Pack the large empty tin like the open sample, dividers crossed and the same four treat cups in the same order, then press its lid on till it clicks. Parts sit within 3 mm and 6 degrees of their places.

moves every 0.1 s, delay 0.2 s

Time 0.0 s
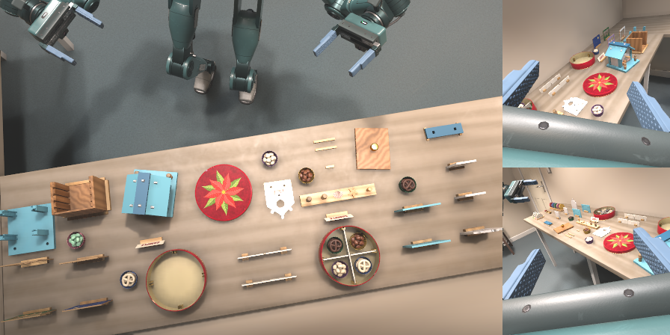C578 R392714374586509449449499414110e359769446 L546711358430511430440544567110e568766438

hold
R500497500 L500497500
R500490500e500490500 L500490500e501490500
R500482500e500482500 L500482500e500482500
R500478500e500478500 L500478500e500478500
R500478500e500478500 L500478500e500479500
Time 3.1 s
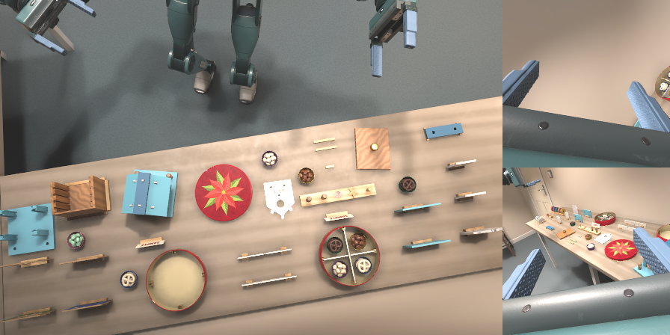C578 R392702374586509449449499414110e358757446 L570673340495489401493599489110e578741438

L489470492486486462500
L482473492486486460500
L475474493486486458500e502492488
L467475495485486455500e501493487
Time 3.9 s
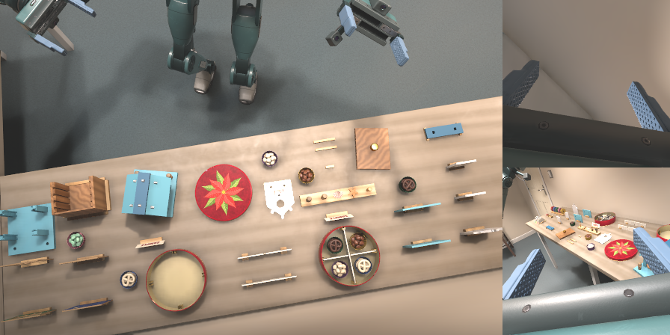C578 R392702374586509449449499414110e358757446 L547649336488442419595518473110e580733429

L463503508475492460500
L461510507473490459500
L457518506472489456500
L453529505470488453500e495502490
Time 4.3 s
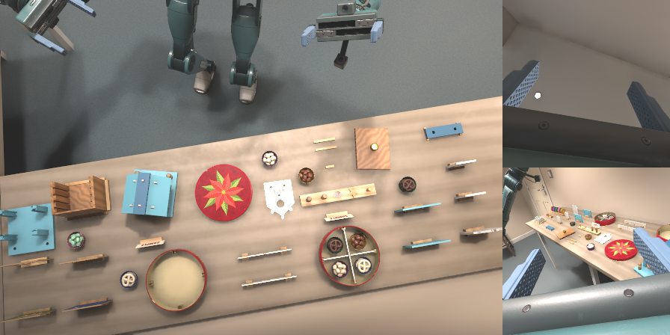C578 R392702374586509449449499414110e358757446 L530650339457432441586450495110e577737424

L452539503469489452500e496501490
L454548501469492453500e495501489
L458557500469495453500e495500489
L464563499469498454500e495500490
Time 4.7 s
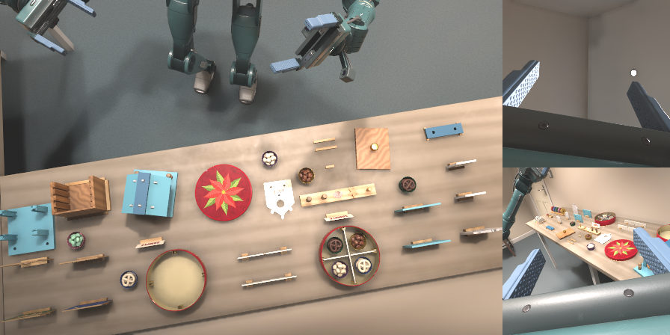C578 R392702374586509449449499414110e358757446 L509667341422452460532414540110e574738420

L472567499471501456500e496499490
L480569500474505458500e496499490
L488569501476509460500e496499490
L495567501478511463500e496498491
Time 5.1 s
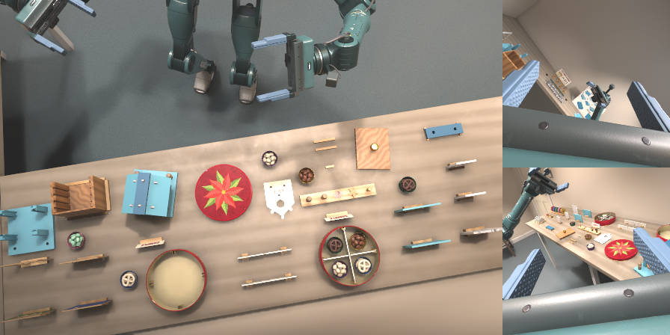C578 R392702374586509449449499414110e358757446 L497696341404497473481439577110e572739415

L502564502481513465500e496498491
L508560503484515467500e496497491
L513554504487515470500e497497492
L516547505490515473500e497498493
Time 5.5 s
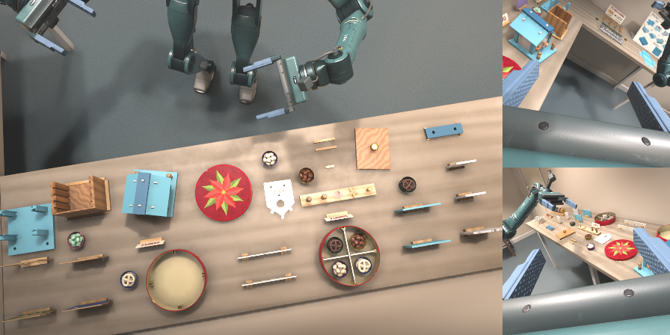C578 R392702374586509449449499414110e358757446 L497725341410541486476479595110e569738411

L518541506492515476500e497498493
L519535505494515479500e497498493
L519530505496514481500e497498494
L518524505498512484500e497498495
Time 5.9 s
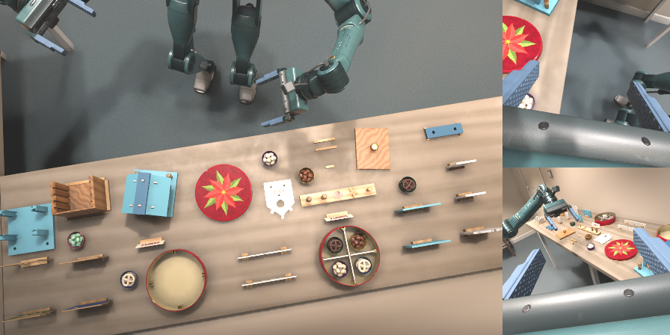C578 R392702374586509449449499414110e358757446 L505743343429570497495499600110e568738409

L516519505499510487500e498499496
L514514504499509489500e498499496
L511510504500507491500e499499497
L508507503500505494500e499499498
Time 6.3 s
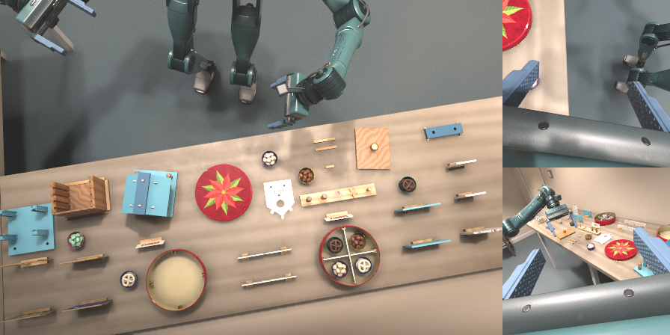C578 R392702374586509449449499414110e358757446 L512752345445583505511501599110e567737407

L505504501500503497500
hold
L500501500
hold
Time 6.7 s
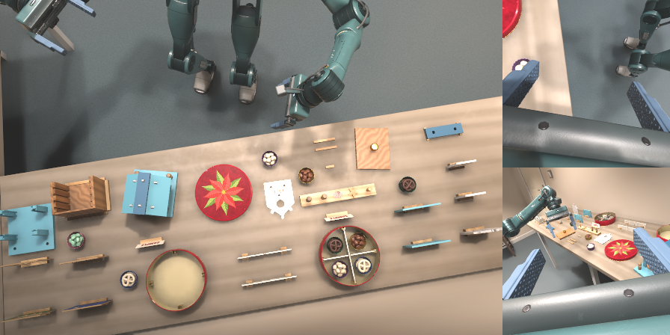C578 R392702374586509449449499414110e358757446 L515754346450586508516500599110e567737406

hold
hold
Re489496508
Re477490517
R500500501e471485522
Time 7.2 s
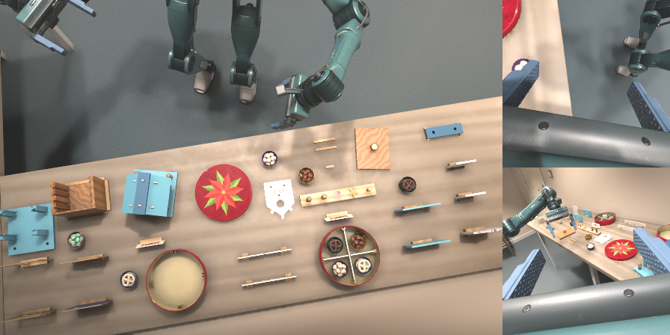C578 R392702374586509449449499414110e357756448 L515754346450586508516500599110e567737406

Re471482522
Re473479520
Re475478519
R500501500500499500500e477476518
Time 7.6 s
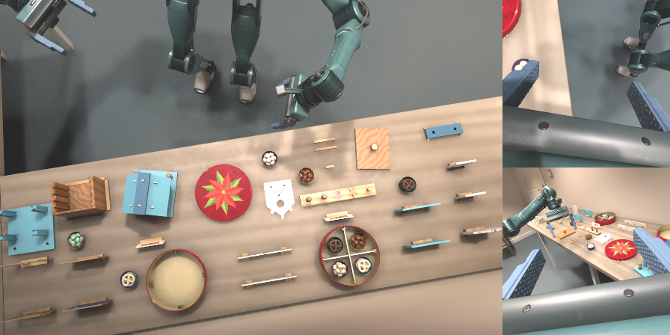C578 R392702374586509449449499414110e344748457 L515754346450586508516500599110e567737406

R501501501e479475516
Re483477513 L500500500
hold
hold
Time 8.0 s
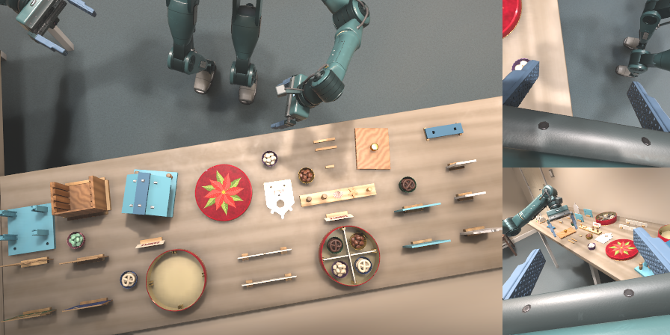C578 R392702374586509450450499414110e335738464 L515754346450586508516500599110e567737406

hold
B501500500
B506498502
L500500500 B514496505
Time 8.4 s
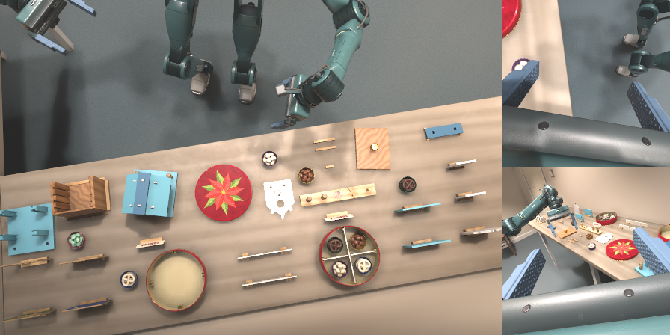C578 R392702374586509450450499414110e335737465 L515754346450586508516500599110e567737406

R499501498 B523493509
B531491512
B538489514
B544487516
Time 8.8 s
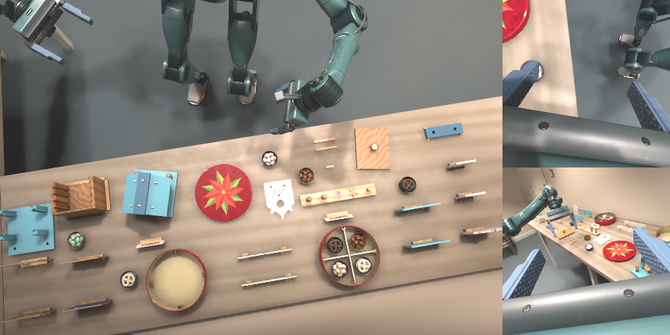C578 R390702364587509452452498412110e330737453 L513754339450586507513500599110e564737400

B550486518
B556485521
B560483522
B563482523
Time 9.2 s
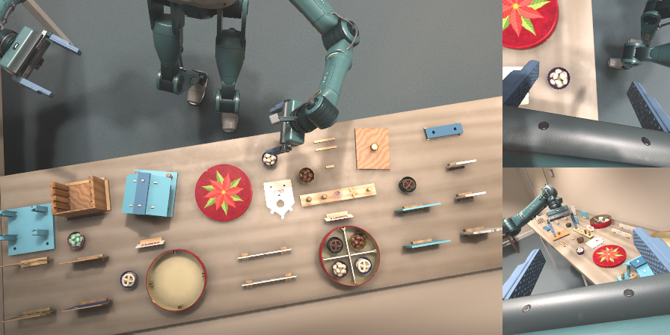C578 R385702340590509457457499410110e321737426 L509754322450586504508500600110e557737386

B564482524
B566482525
B566482525
B565482524
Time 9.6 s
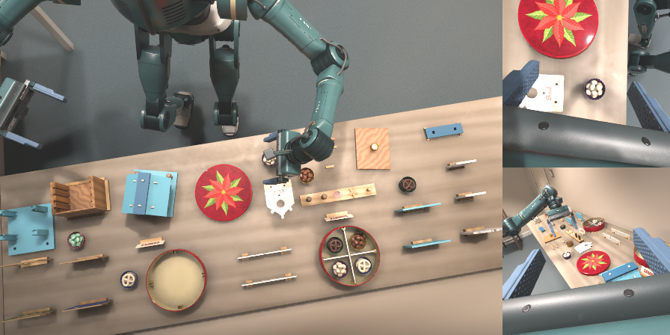C578 R381702309593509463463499407110e311737390 L506754300450586500501500600110e549737368

B563482523
B560483522
B556484521
B551486519
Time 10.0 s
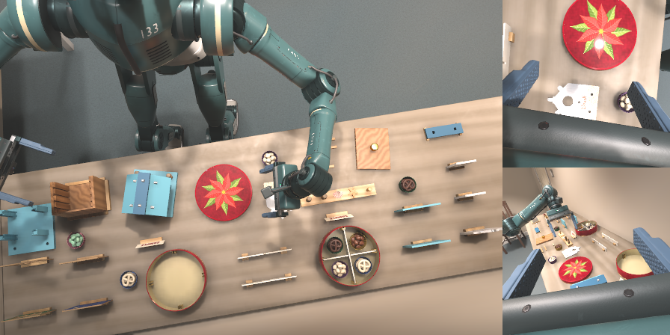C578 R379702278595509470470499405110e303737353 L505754278450586496493500600110e542737349

B546487517
B539489515
B532491512
B524493509
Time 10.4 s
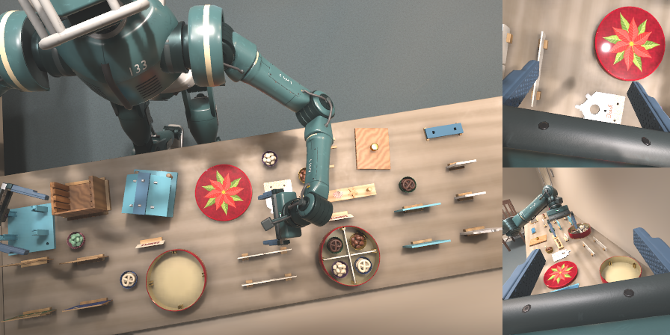C578 R379702254597509476476499403110e299737326 L505754262450586494488500599110e538737335

B516495506
B508497503
hold
hold
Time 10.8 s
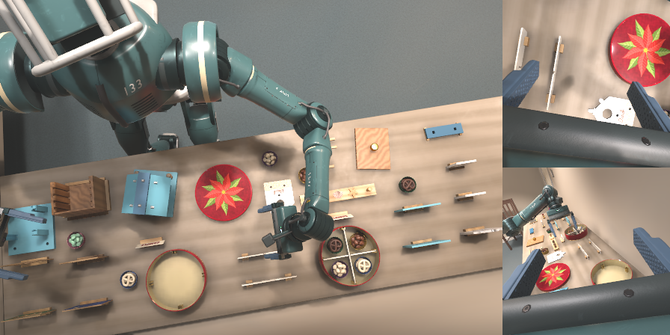C578 R380702246597509478478499403110e298737316 L505754256450586493486500599110e537737329

hold
hold
L500501498500500500460
L501508492500500500460e500498496
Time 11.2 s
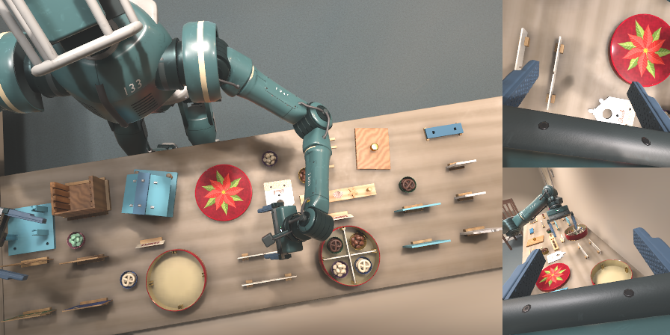C578 R380702246597509477477499403110e298737316 L505754256450586493486500599110e537737329

L501517484500500500460e499496491
L502525475500500500460
L503528471500500500465
L503525475
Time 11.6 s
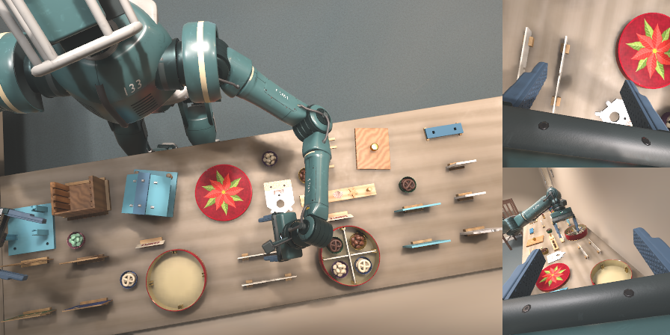C578 R380702246597509477477499403110e298737316 L505761249450586493486500599082e535736325

L502519481
L501510490
hold
hold
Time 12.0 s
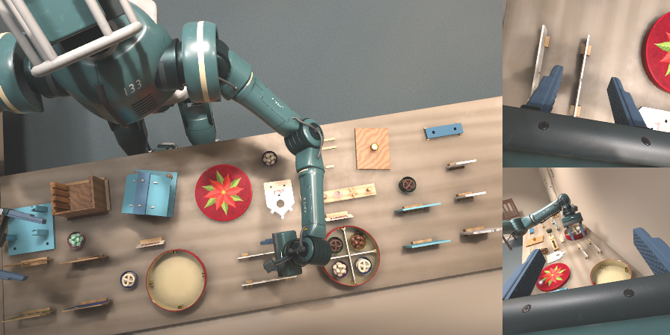C578 R380702246597509477477499403110e298737316 L506769241450586493486500599056e531738318

hold
L496510500500500500464
L492521500500499500500
L489529500
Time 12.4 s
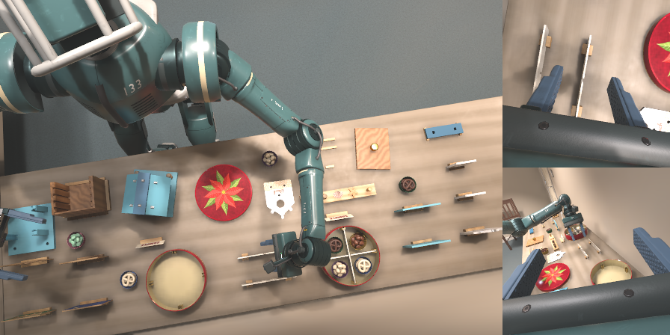C578 R380702246597509477477499403110e298737316 L506771241450586493486500599051e530739318

L488532500500498500500
L490529499
L492524499
L494520500
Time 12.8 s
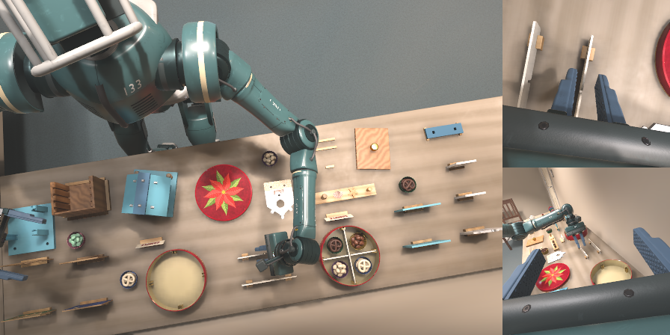C578 R380702246597509477477499403110e298737316 L501784241450586492484500599020e528744320

L496517500
L497510499
hold
hold
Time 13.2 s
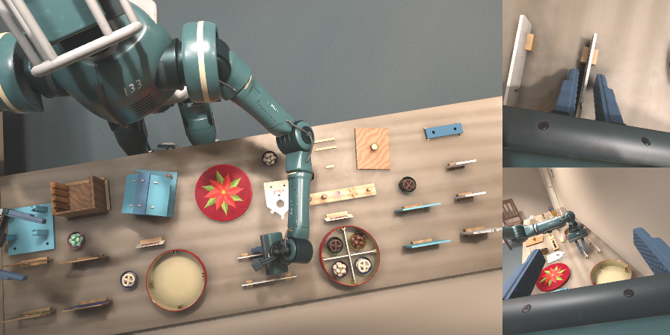C578 R380702246597509477477499403110e298737316 L499791241450586492484500599020e526746320

L501499500500500500480
hold
hold
hold
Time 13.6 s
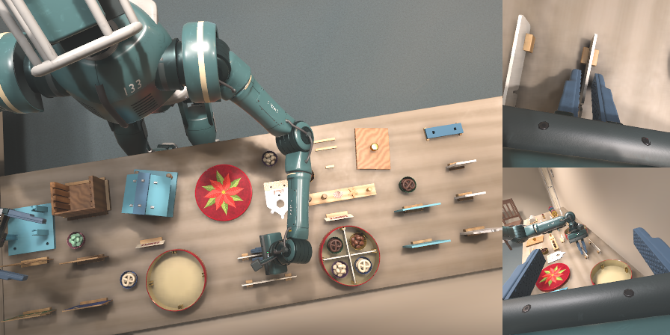C578 R380702246597509477477499403110e298737316 L499791240450586492484500599006e526746320

hold
hold
L500490500
L499478500
L491468498e501495496
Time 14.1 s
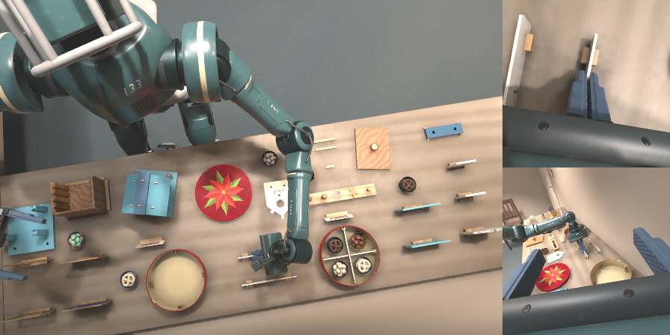C578 R380702246597509477477499403110e298737316 L499791240450586492484500599002e526745320

L481464495e497496490
L468469491e492498484
L458477488500501500500e486501480
L452485486
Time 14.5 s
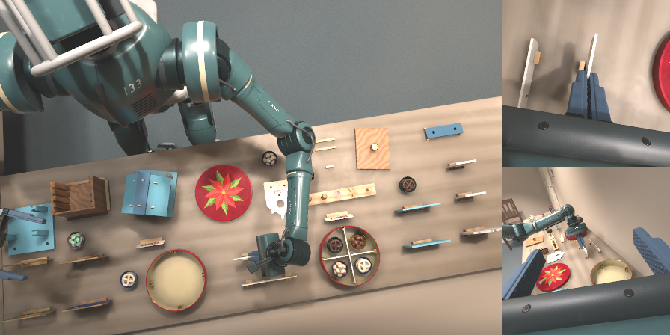C578 R380702246597509477477499403110e298737316 L493777239451587492484500599002e525743316

L449491485
L448495485
L449498486499501500500
L449501486
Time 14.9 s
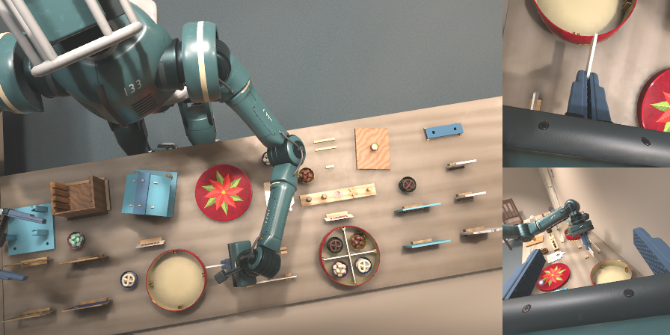C578 R380702246597509477477499403110e298737316 L471771233451587493485500599002e515744306

L448503486500501501500e466503479
L449505486e464503480
L451506486
L459506489
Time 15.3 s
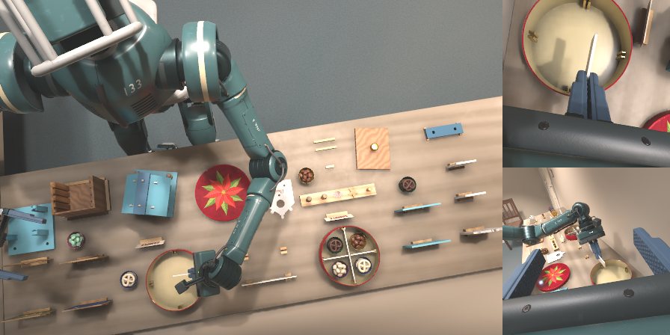C578 R380702246597509477477499403110e298737316 L448772227450586494486500599002e501745297

L469505492
L483503495
hold
L501500500500501500500
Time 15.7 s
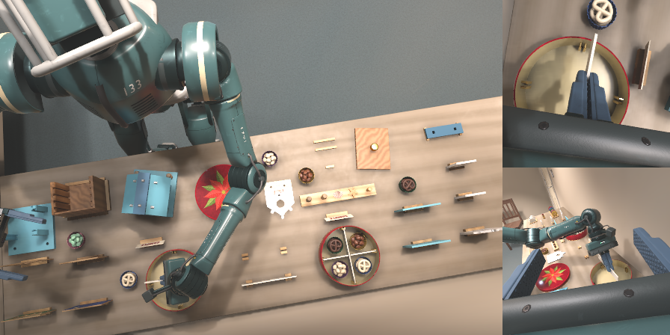C578 R380702246597509477477499403110e298737316 L432774223450586493486500599002e492744292

hold
L500500500500500500500
L500501500
L503507498500499500500
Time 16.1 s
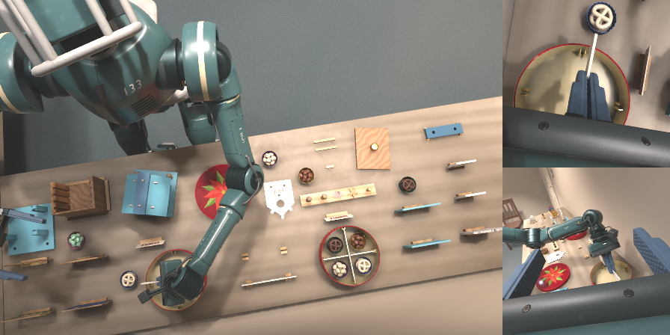C578 R380702246597509477477499403110e298737316 L432774223450586494487500599002e492744292

L505514496500498500500
L504519497500498500500
L502521498
L500521499
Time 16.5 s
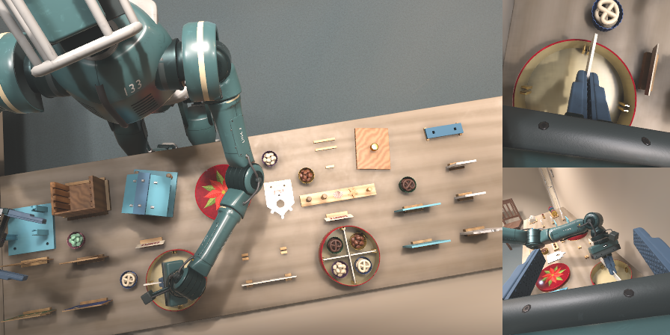C578 R380702246597509477477499403110e298737316 L433779222450586492485500599002e492746293

L499521500
L500520501
L500518500
L500511500
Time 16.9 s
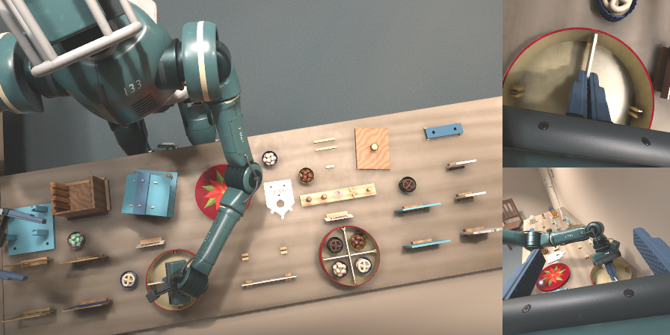C578 R380702246597509477477499403110e298737316 L433789222450586492485500599002e491748295

hold
hold
L500504501500500500518
hold
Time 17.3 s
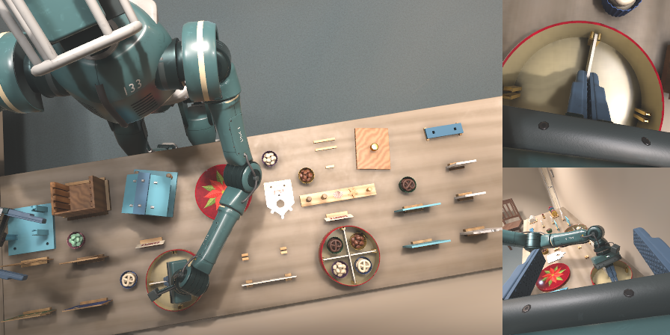C578 R380702246597509477477499403110e298737316 L433790222450586492485500599002e490748295

hold
hold
L500497500
L500489500e499499499
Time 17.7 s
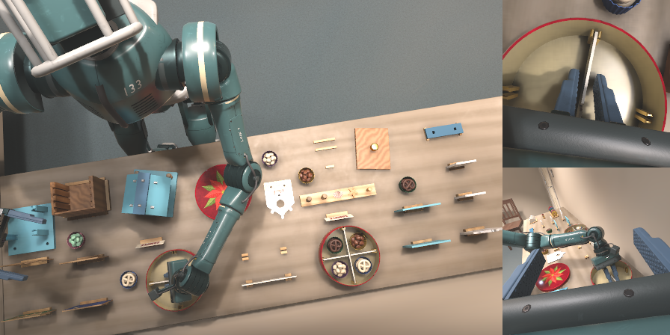C578 R380702246597509477477499403110e298737316 L433792222450586492485501599020e490749295

L501479499500499500500e500497497
L500474500
L501473499500496500500
L504475498501486500500
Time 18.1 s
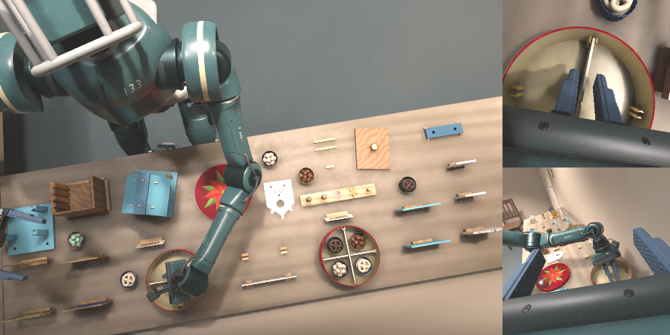C578 R380702246597509477477499403110e298737316 L433784222450586491484501599020e491747295

L508477497501475500536
L514480496500470500500
L520482496500468500500e510508511
L524486496500468500500e508508511
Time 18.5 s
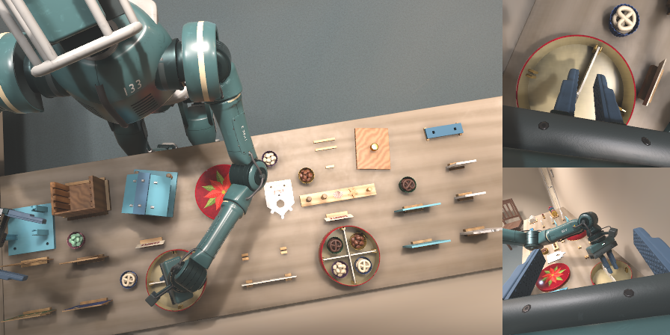C578 R380702246597509477477499403110e298737316 L437773220456586476453500588030e496748297

L526489496501468500500e507506509
L528492497501468500500e506505508
L529494498500467500500e504505507
L530495498500467500500
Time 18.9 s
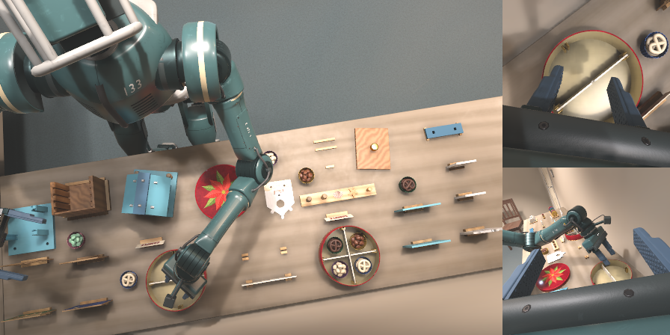C578 R380702246597509477477499403110e298737316 L448768219472586458417500556056e499751301

L530497498501468500500e510496501
L530498499501468500500e518487497
L531498499500468500500e520482495
L530499500500468500500e518480494
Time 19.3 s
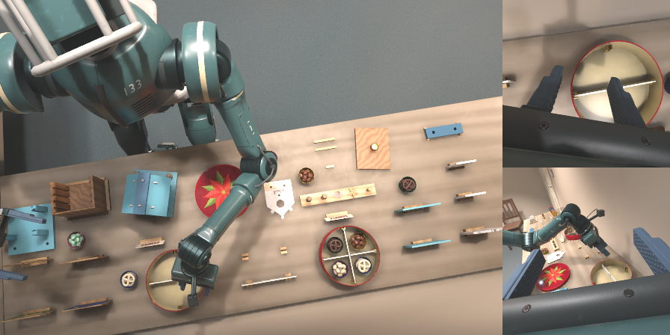C578 R380702246597509477477499403110e298737316 L461766218495587450400500509056e503749302

L530500501501468500500e515479492
L530501501501468500500e512479491
L530501501500468500500e510478490
L530502502500467500500e508477490
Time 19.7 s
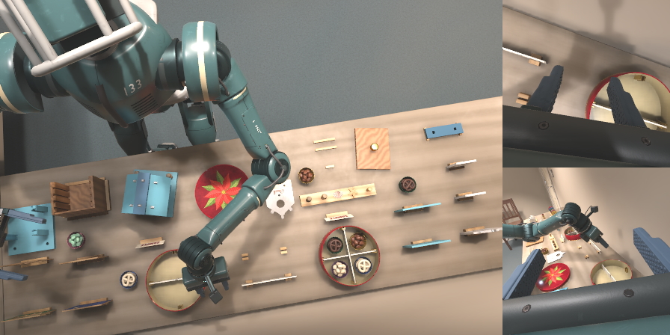C578 R380702246597509477477499403110e298737316 L475766218519587454408500461056e510740298

L529502503500468500500e505478490
L529502503501468500500e503478489
L528503503501468500500e501478489
L528503503500468500500e499479489
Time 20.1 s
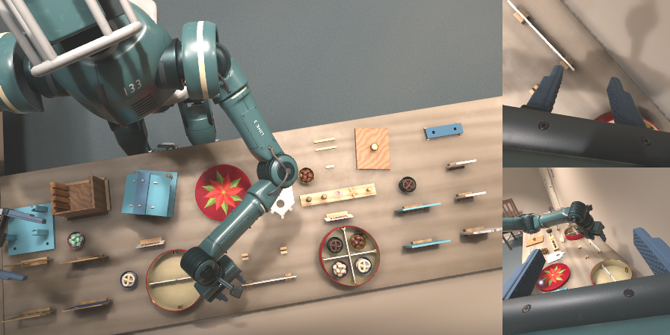C578 R380702246597509477477499403110e298737316 L488767219539587469438500422056e513731294

L528503503500468500500e499477490
L527504504500468500500e496480489
L525504504500468500500e492489491
L521503503500473500500
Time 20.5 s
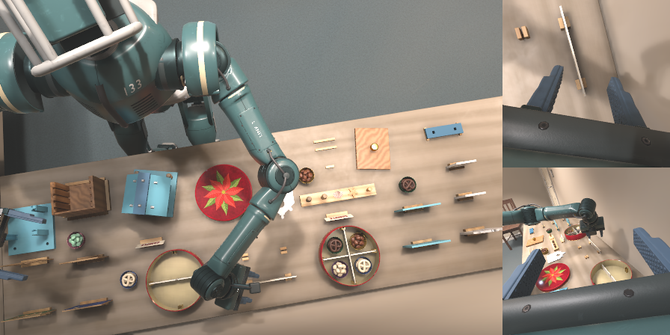C578 R380702246597509477477499403110e298737316 L501769220549587491483500402056e512721289

L517503502500480500500
L509502501500489500500
hold
hold
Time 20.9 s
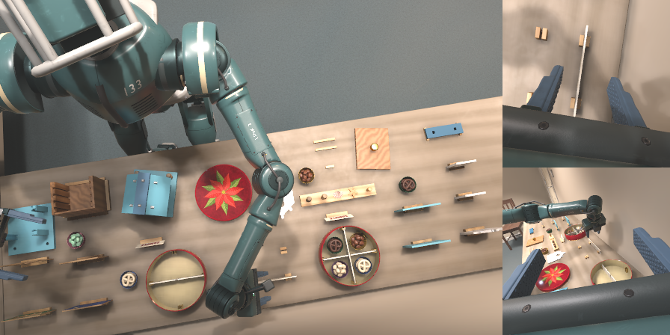C578 R380702246597509477477499403110e298737316 L508770221549587507514500401056e508720287

L505509502500500500464
L511520503500499500500
L516528505
L517531505500499500500
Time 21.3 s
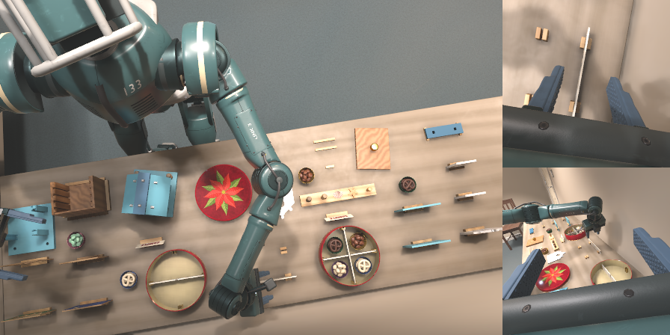C578 R380702246597509477477499403110e298737316 L510774222549587508515500401045e509722288

L514528504
L509524503500499500500
L506520502
L505517501
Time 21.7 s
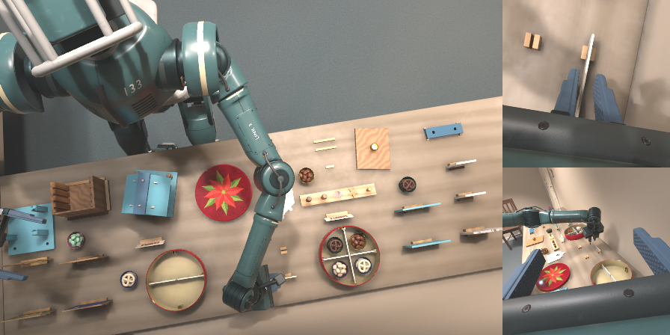C578 R380702246597509477477499403110e298737316 L517786223549587509517500401020e510726290

L503510500
L501504500
hold
L500500500500500500480
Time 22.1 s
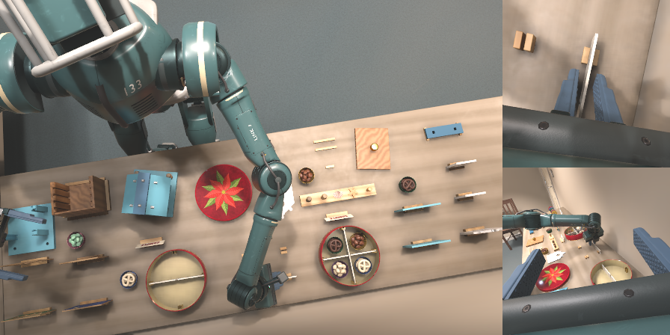C578 R380702246597509477477499403110e298737316 L518791223549587509517500401020e508728290

hold
hold
hold
hold
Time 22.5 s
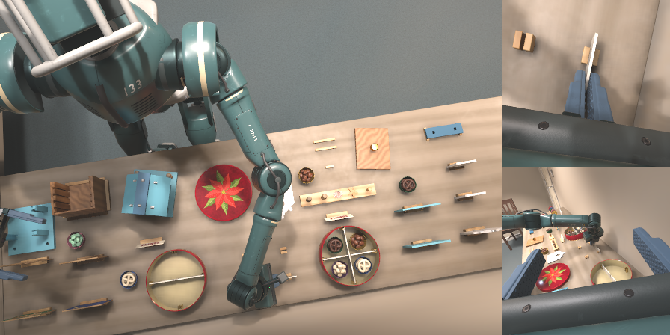C578 R380702246597509477477499403110e298737316 L518791223549587509517500401002e508728290

hold
L500490500
L499479500500502500500
L495472499500508500500
L489470497500516500500
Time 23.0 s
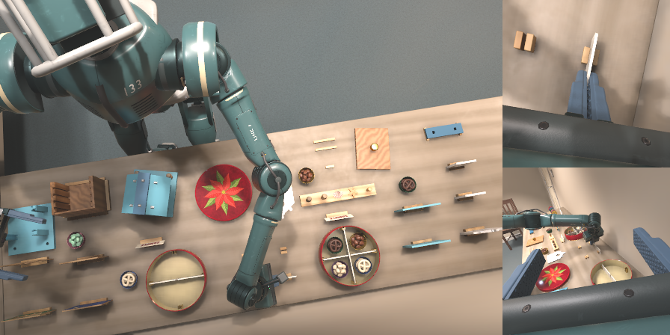C578 R380702246597509477477499403110e298737316 L518788223549587508516500401002e510727290

L478472495500521500500
L468477494500524500500
L461483494500524500500
L459488494500524500500
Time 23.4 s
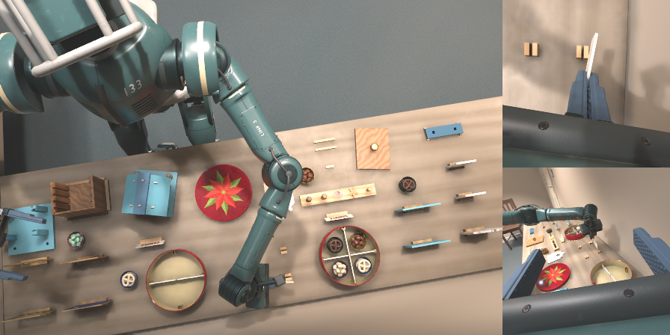C578 R380702246597509477477499403110e298737316 L510776222550587495490500400002e516722292

L457493494500525500500
L456496494500525501500
L455498494500524501500
L455499494500524500500
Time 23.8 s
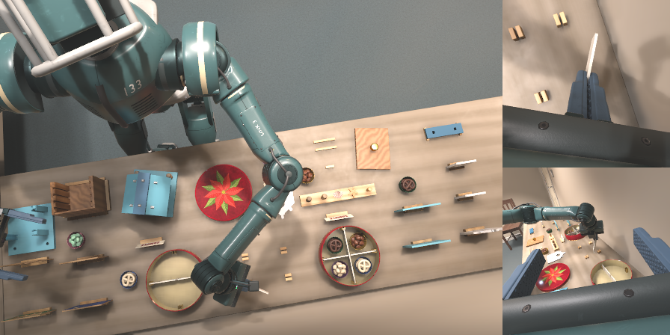C578 R380702246597509477477499403110e298737316 L492771220545587477454500411002e514722291

L456501494500525500500
L455502495500525501500
L455504495500524501500
L455505495500524500500
